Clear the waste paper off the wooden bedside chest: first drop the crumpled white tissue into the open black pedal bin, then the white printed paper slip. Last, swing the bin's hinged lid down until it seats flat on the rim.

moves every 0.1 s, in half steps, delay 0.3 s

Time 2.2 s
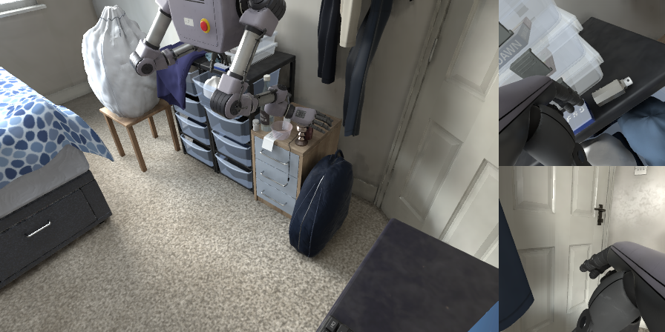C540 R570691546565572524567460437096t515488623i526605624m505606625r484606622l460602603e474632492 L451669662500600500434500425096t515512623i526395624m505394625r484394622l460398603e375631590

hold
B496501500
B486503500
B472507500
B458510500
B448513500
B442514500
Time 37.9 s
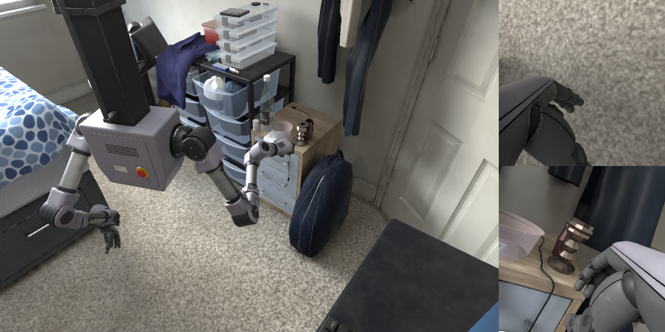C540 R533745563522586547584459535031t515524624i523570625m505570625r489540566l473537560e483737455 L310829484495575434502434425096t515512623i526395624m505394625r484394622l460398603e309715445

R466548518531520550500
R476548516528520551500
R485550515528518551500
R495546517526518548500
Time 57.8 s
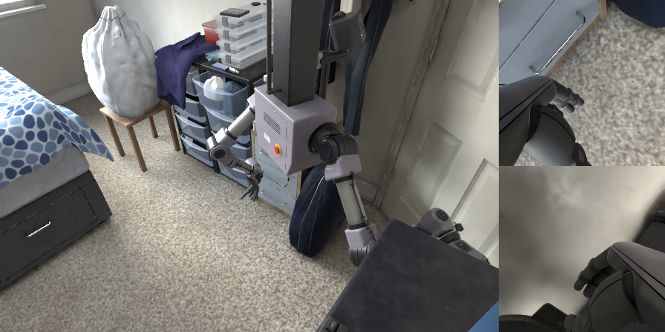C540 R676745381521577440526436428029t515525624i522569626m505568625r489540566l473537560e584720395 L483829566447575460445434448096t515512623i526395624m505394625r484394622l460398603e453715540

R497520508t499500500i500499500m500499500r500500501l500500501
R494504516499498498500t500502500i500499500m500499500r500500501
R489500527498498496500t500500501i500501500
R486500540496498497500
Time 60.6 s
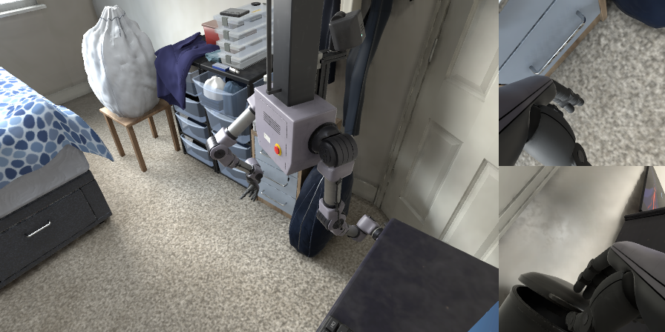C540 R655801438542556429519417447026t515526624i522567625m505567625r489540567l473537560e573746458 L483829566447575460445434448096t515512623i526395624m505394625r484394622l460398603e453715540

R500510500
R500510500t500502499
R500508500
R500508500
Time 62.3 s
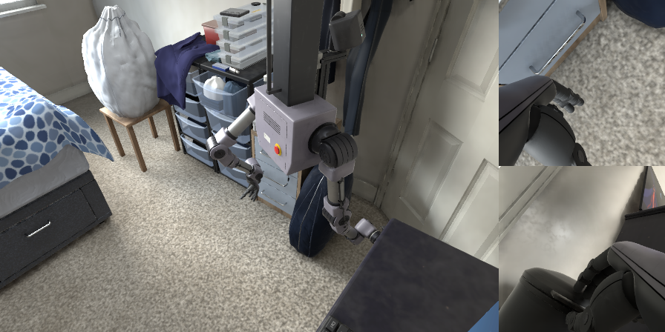C540 R655806439543554428519416448029t515525624i522569625m505569625r489540567l473537560e578745461 L483829566447575460445434448096t515512623i526395624m505394625r484394622l460398603e453715540

R486472535511488508500t500490500i501509500m500509500
R484458532514484511500
R485442529517480512500
R488430526518476514500
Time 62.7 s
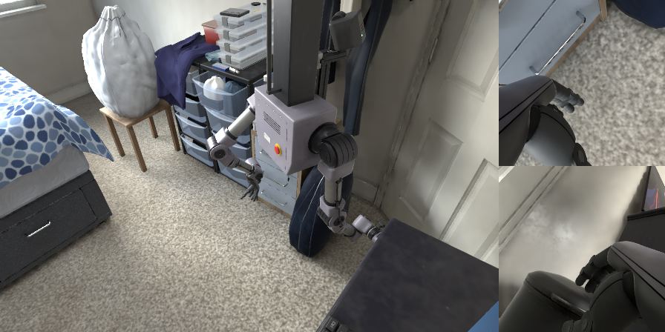C540 R653803445545559433524419446055t515512624i524582625m505582625r489540567l473537560e569746461 L483829566447575460445434448096t515512623i526395624m505394625r484394622l460398603e453715540

R490422522518476514500
R493420519516478515500
R494426516514480511500
R496432511511482510500
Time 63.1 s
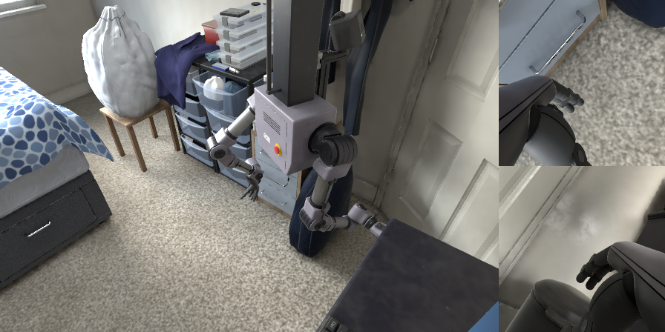C540 R650790451547571448541430441060t515509624i524584625m505584625r489540567l473537560e550745456 L483829566447575460445434448096t515512623i526395624m505394625r484394622l460398603e453715540

R497444508511486508500
R498456505507490506500
R499476503
R501490502500498500500
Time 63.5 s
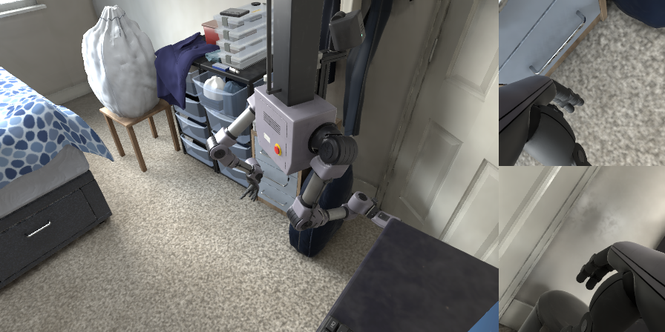C540 R649777454546580461554440441060t515509624i524584625m505584625r489540567l473537560e539742455 L483829566447575460445434448096t515512623i526395624m505394625r484394622l460398603e453715540

hold
hold
hold
hold
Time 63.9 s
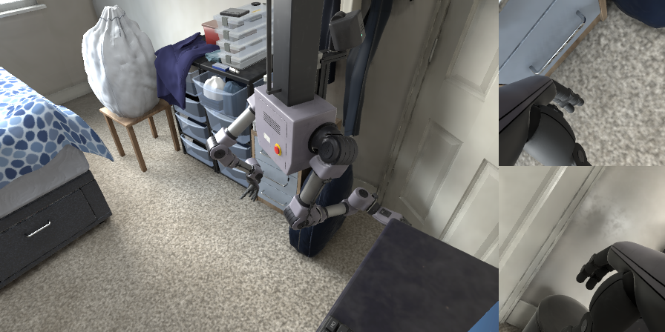C540 R649773455546581463556441442060t515509624i524584625m505584625r489540567l473537560e537741456 L483829566447575460445434448096t515512623i526395624m505394625r484394622l460398603e453715540

hold
hold
hold
hold
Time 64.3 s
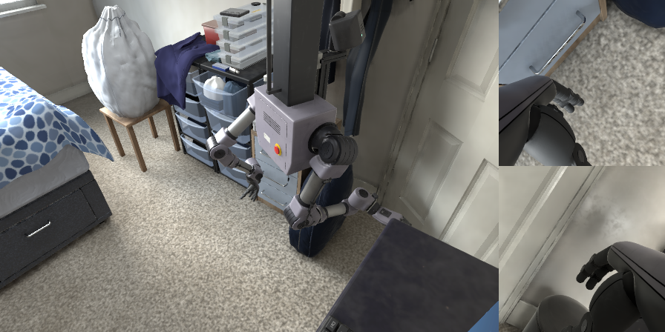C540 R649773455546581463556441442060t515509624i524584625m505584625r489540567l473537560e537741456 L483829566447575460445434448096t515512623i526395624m505394625r484394622l460398603e453715540

hold
hold
hold
hold
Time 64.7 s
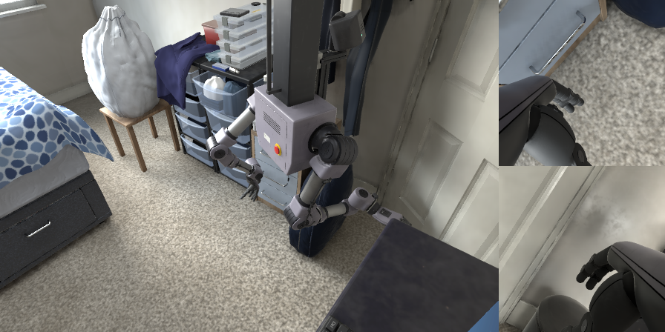C540 R649773455546581463556441442060t515509624i524584625m505584625r489540567l473537560e537741456 L483829566447575460445434448096t515512623i526395624m505394625r484394622l460398603e453715540

done
